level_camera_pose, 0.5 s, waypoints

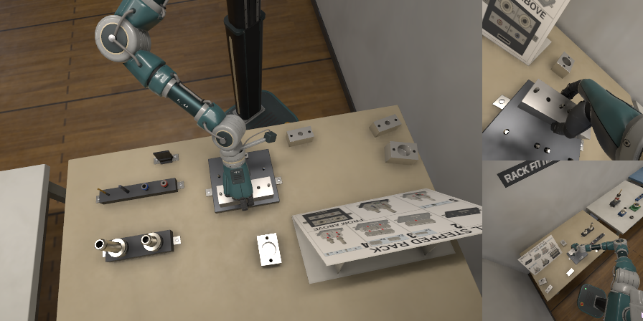R -30 818 228, 0 100 1, 16 1 -99, 50, tips 14 12 125, 24 76 126, 6 77 125, -10 43 56, -22 41 51. Base. Camera 869, -5 93 37, 100 5 0
R493704307500600501516501401050t500500500i500500500m500500500r500500500l500500500 B500500500

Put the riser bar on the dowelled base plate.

R492706307500600502516502401055t500498500i500503500m500503500l501500500
